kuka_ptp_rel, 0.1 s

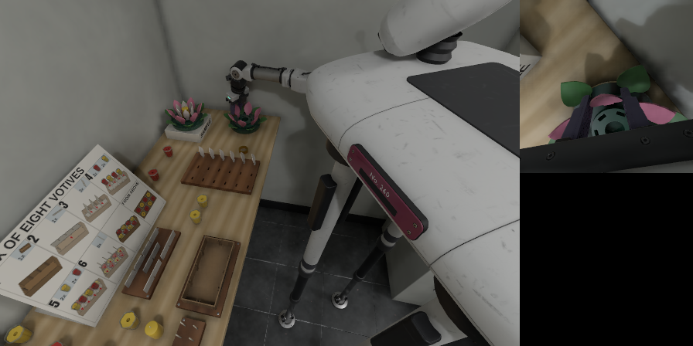R joints 14 93 -96 61 92 -75 16, 912 202 62, 18 9 -98, 52 -86 2, 41. Torso joints 657. Base. Camera -153 407 768, 65 -20 -74, -30 -95 0

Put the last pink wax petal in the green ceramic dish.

PTP_REL {A1 0.04, A2 -0.18, A3 -0.04, A4 0.05, A5 -0.14, A6 0.13, A7 0.03}
GRIP(38.8)
